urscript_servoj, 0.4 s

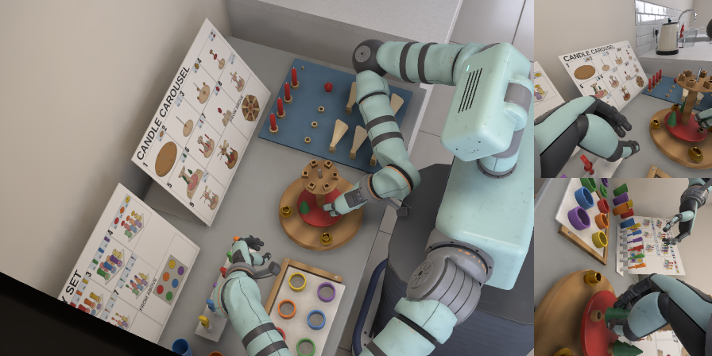R joints 70 25 -98 131 47 -119 109, 318 5 893, 39 -23 -89, 67 73 10, 13, tips 14 25 104, 18 51 105, 3 52 106. L joints 35 72 -36 110 125 -57 21, 424 199 991, -34 -51 -79, -84 55 1, 16, tips 13 -25 105, 18 -54 105, 3 -53 105. Torso joints 288. Base. Camera 105 699 2453, 23 -41 -89, -93 -35 -8
servoj([1.2217, 0.4437, -1.7045, 2.2852, 0.8241, -2.0717, 1.9021]) # right
rq_move(213) # right
set_thumb([0.014, 0.025, 0.104]) # right
set_index([0.018, 0.051, 0.105]) # right
set_middle([0.003, 0.052, 0.106]) # right
servoj([0.6137, 1.2652, -0.6235, 1.9166, 2.1799, -0.9938, 0.3678]) # left
rq_move(204) # left
set_thumb([0.013, -0.025, 0.105]) # left
set_index([0.018, -0.054, 0.105]) # left
set_middle([0.003, -0.053, 0.105]) # left
set_torso([0.288])
set_base([0.000, 0.000, 0.0000])

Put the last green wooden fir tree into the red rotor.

servoj([1.2254, 0.4541, -1.7071, 2.2785, 0.8035, -2.0199, 1.8915]) # right
rq_move(254) # right
set_thumb([0.013, 0.035, 0.101]) # right
set_index([0.018, 0.046, 0.103]) # right
set_middle([0.004, 0.045, 0.103]) # right
rq_move(203) # left
set_index([0.018, -0.053, 0.106]) # left
set_base([0.000, 0.000, 0.0001])
